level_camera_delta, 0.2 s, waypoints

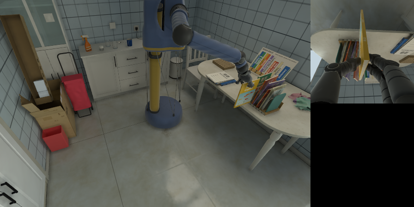R 765 738 1134, 56 76 32, -42 -6 90, 3, tips 0 -13 176, 15 12 177, -15 12 179. Base. Camera 1754, 1 64 77, 100 -1 0

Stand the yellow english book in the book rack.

R523500509501501499497t500520490i500483492m500481491
